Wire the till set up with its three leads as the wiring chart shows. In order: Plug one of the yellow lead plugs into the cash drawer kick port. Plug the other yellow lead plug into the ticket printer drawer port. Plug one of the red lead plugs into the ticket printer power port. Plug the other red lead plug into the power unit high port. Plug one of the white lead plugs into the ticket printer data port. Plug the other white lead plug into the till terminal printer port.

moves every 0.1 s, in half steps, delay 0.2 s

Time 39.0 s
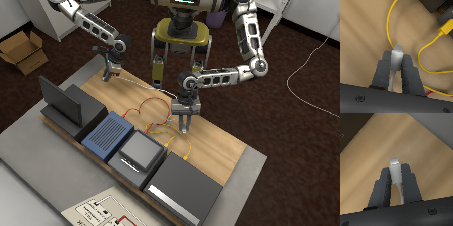C561 R428705408454587480459500591016e394630451 L514705346496586450400501509017e586662394

R495498454500444500500e485510545 L415498511500558500500
R491506455500450500500e489512536 L421504502500550500500
R484516452500460500500 L429516489500538500500
R481522454500474500500 L449524482500524500500
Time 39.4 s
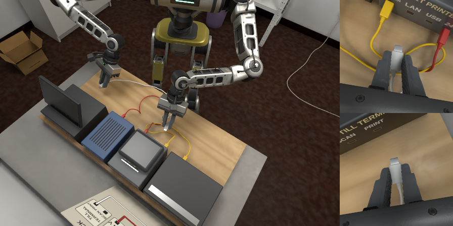C561 R426705398466587463426500567016e392631459 L496705348476587456413500549017e579661392

R483524468500488500500 L469524481500512500500
R491516483 L486516486
R497506494
hold
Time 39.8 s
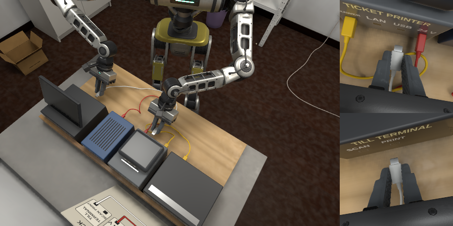C561 R423709391471587459418500558016e392631459 L488709344471587460419500559017e572661392

L502500498
hold
L500500500
hold
L495500493
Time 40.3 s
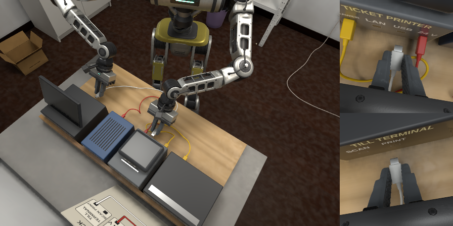C561 R423710391471587460419500558016e392631459 L488709344471587459419500558017e572661392

L489502480
L484500476
L487498480
L487500482498500502500
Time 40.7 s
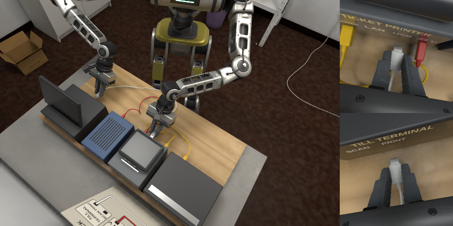C561 R423710391471587460419500558016e392631459 L486710341471587460419500558017e568661392

L489502483
L489506483496500503500
L487508480494500503500
L490508485
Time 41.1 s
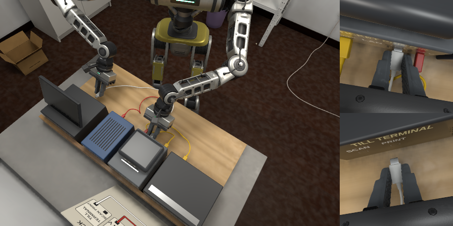C561 R423709391471587459419500558016e392631459 L484710338470586459419500558017e565660392

hold
hold
L489508481
L487508480
L486508478495500505500
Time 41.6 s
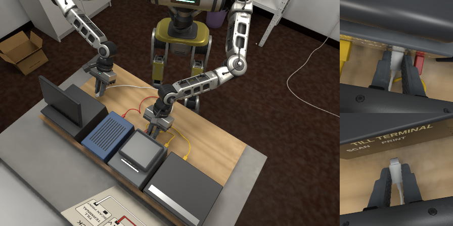C561 R423709391471586459419500558016e392631458 L484710338471586459419500558017e564660392

L487508480495500505500
L492506487496500503500
L497502496500500500500
L500500500
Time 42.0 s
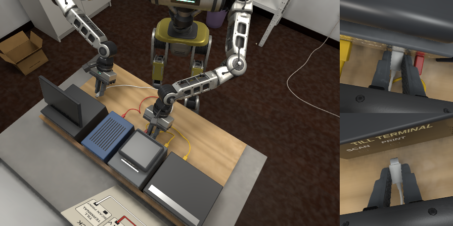C561 R423709391471586459419500558016e392631458 L484710338471586459419500558017e564660392

L500500502
hold
hold
L500500502502500500500
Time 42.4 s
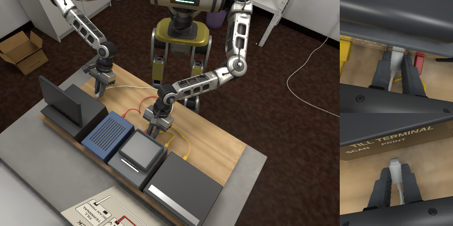C561 R423709391471587460419500558016e392631459 L484710338471586459419500558017e565660392

hold
R493500497 L500500502500500500510
R482500491 L500500502500500500500
R479500485
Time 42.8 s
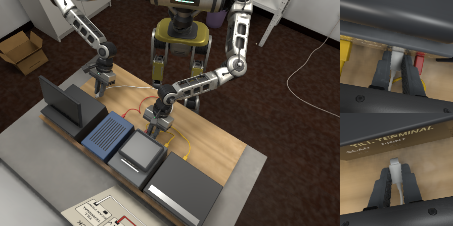C561 R422710391471587460419500558016e392631459 L484710338471587459419500558022e565660392

R481500483
R485500484498500500500 L504494501
R489502483496500501500 L507484507
R487504484496500503500 L508474511
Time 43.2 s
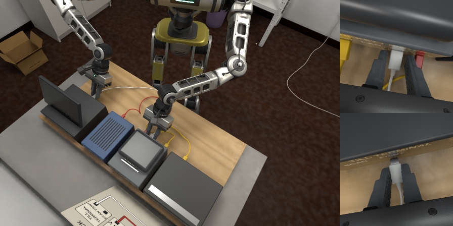C561 R418710387471587459419500558016e391631459 L485709338471587459419500558027e565660392

R485506480496500503500 L508470513e519484493
R485508480494500503500 L510474513
R490508485496500503500 L507480509
L503488504
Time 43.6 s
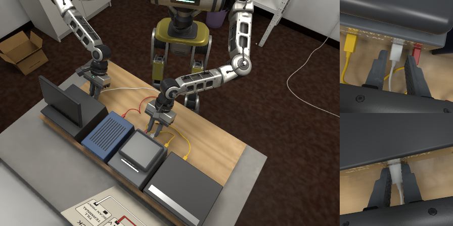C561 R417710386470586458418500558016e392631459 L487702342471586459419500558027e569657391

hold
hold
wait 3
L495506497
hold
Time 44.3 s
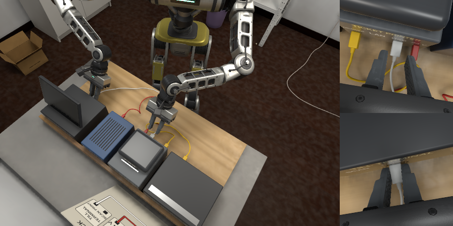C561 R417710386470586458418500558016e392631458 L487701342471587459419500558027e570657391

hold
hold
R487508482
R484508478
hold
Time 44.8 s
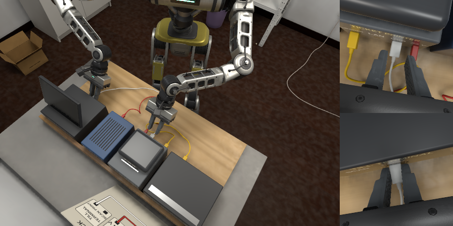C561 R417710386470586458418500558016e392631458 L487701342471587459419500558027e570657391

R485508480
R490504487498500500500
R497502494500500500500
R500500498500500500500
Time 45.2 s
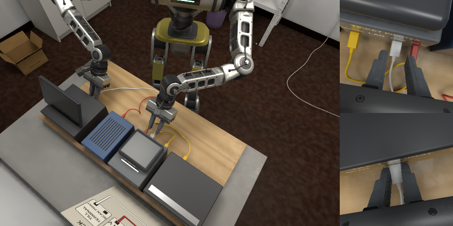C561 R417710386471586459418500558016e392631459 L487701342471587459419500558027e570657391

R500500500500500500500
hold
R500500500
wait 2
R500500502500500500510
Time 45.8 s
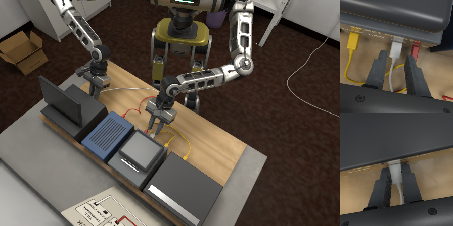C561 R417710386471587459418500558016e392631459 L487702342471587459419500558027e570657391

hold
hold
R500500500
R503492504 L503494504
R507478509 L510484513
